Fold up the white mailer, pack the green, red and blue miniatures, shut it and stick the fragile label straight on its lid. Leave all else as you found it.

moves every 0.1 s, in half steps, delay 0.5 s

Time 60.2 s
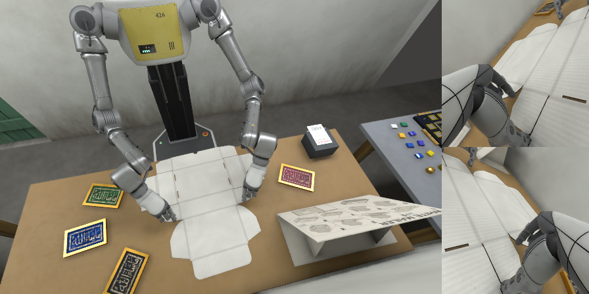C557 R443714312510599491578486438046t512509634i516594636m507547580r490543571e371679404 L526714335496599487535514593046t512491634i516405636m506453580r489456571e536673452

R565482546509470501500t498490500i500510499 L443468563490496503500t502493494i500509492
R573492549510466503500t499492499i501508498e524470466 L432484572490496503500t500494500i500505500m500500499r500500499
R575496550510466503500e523464460 L428494574490498503500t499503502i500500499m500500501r500501500
R571498548510466503500i500503499e531462463 L426498573489498505500t500500498i500501499
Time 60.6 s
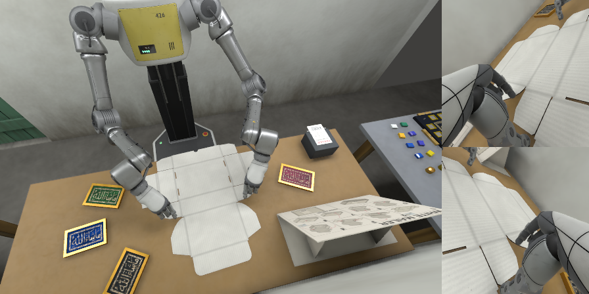C557 R444711314511599492578486439052t511504634i516597636m507547580r490543571e370679404 L527710337495599487535513593045t512492632i516408634m506453580r489456571e538673454

R573498549510466503500t500499500e533454460 L426498573489496505500t500500497m500500501
R573498552510466503500e534446455 L425498574490496503500t501496497
R570498550510466503500e543446460 L425498574490498503500t500497500i501504499m500500499r500499500
R567506547512468501500e562456475 L425498574489498505500t500490499i501511497m500500497r500499498
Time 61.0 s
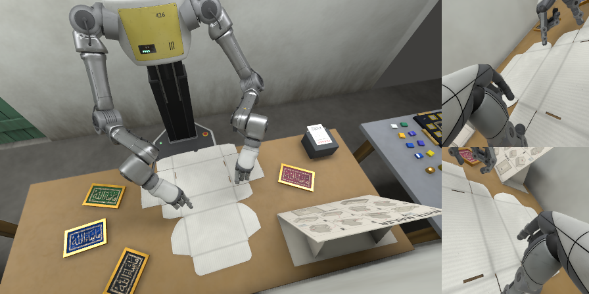C557 R458706324510599499589491455070t509492633i516609635m507547580r490543571e375675399 L516702349494598481532520593029t514481623i516419624m506453580r489456571e537679466

R561516541510472503500e571464489 L428498574489496505500t500499500i500500501m500500499r500499500
R541526529506480502500 L428500574490496503500t500497499i500502500r500500499
R520532517503488500500 L426502573490498503500t499504501i499494502m500500502r500500501
R505522506501494498500 L430514568490498503500t500502500
